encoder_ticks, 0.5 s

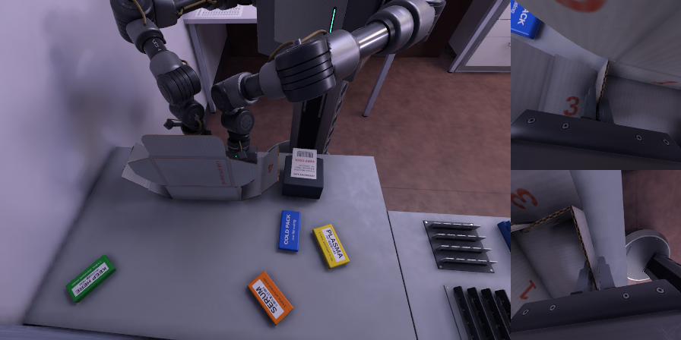R joints 95 18 -113 96 -69 2 47, 518 -150 45, 0 0 -100, -86 -51 0, 12. L joints 96 -14 -123 87 -74 -13 43, 532 16 31, 40 23 -89, 50 -86 0, 3. Torso joints 710. Base. Camera 829 312 701, -45 -35 -82, -56 83 -5
3126,2257,764,3146,1268,2072,2581,12,3136,1887,644,3039,1206,1896,2540,3,710,0,0,2048

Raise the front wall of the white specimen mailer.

3252,2278,744,3187,1275,2157,2503,28,3120,1882,630,3022,1214,1888,2535,3,710,0,0,2048
